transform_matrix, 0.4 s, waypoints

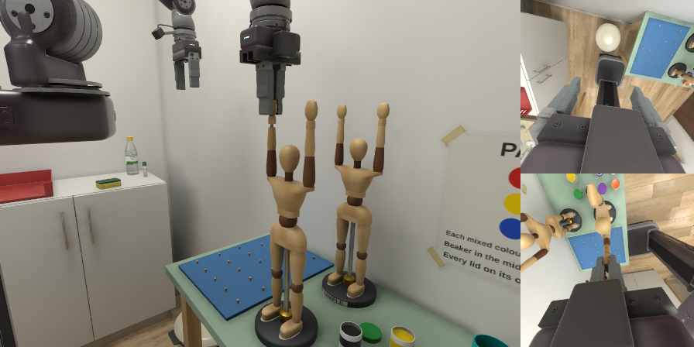R 346 -371 410, 0 0 -100, -100 2 0, 11. L 401 103 490, 0 0 -100, 0 -100 0, 94. Base. Camera 24 -757 400, 60 77 -21, 79 -61 0
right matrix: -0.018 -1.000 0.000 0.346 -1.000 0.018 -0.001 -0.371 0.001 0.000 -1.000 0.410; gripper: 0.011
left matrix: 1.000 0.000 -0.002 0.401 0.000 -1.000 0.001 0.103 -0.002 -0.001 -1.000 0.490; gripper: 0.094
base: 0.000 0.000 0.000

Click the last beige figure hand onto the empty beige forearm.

right matrix: -0.018 -1.000 0.000 0.346 -1.000 0.018 -0.001 -0.370 0.001 0.000 -1.000 0.402; gripper: 0.000
left matrix: 1.000 0.000 -0.003 0.401 0.000 -1.000 0.000 0.103 -0.003 0.000 -1.000 0.490
